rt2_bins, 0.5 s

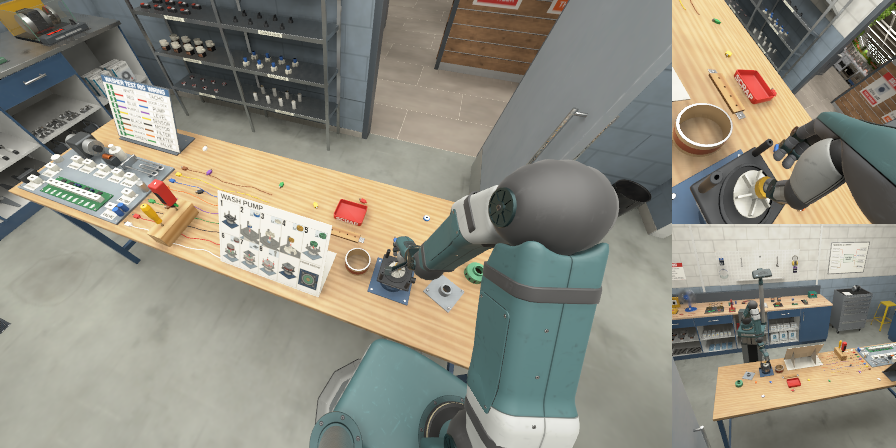R 420 256 160, 1 0 -100, 83 56 0, 24, tips 16 28 123, 23 67 125, 6 67 124. Base. Head 35 56. Camera -2 214 915, 46 32 -83, 57 -82 0

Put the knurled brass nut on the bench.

0 123 122 113 128 127 128 172 128 128 128 128 128 128 128 128 128 128 128 128 128 128
